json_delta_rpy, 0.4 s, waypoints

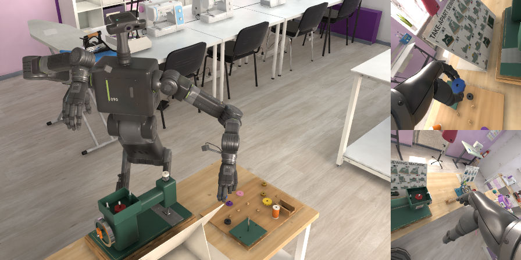R 504 9 536, 0 0 -100, 100 0 0, 96, tips 15 -12 123, 21 106 124, 4 106 125, -13 107 122, -28 104 102. L 423 525 173, -1 -4 -100, -100 -6 1, 37, tips 15 -21 124, 24 -72 125, 6 -73 125, -10 -42 56, -22 -42 51. Base. Camera 1712 638 1280, -84 -15 -52, -17 99 -1

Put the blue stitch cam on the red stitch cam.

{"right": {"position": {"x": 0.6, "y": -0.2, "z": -0.2}, "thumb": {"thumb_x": -0.1, "thumb_y": 0.0, "thumb_z": 0.0}}, "left": {"position": {"x": 68.9, "y": -114.5, "z": 78.6}, "rotation": {"roll": -0.8, "pitch": -0.3, "yaw": 1.4}, "grip": 0.23, "thumb": {"thumb_x": 1.0, "thumb_y": -13.3, "thumb_z": -2.7}, "index": {"index_x": -1.0, "index_y": 7.8, "index_z": -1.4}, "middle": {"middle_x": -0.4, "middle_y": 5.1, "middle_z": -1.8}, "ring": {"ring_x": -0.1, "ring_y": 0.6, "ring_z": 0.7}, "little": {"little_x": 0.3, "little_y": 0.0, "little_z": -0.1}}, "base": {"forward": 0.0, "left": 0.1, "turn_left": 0.0}}
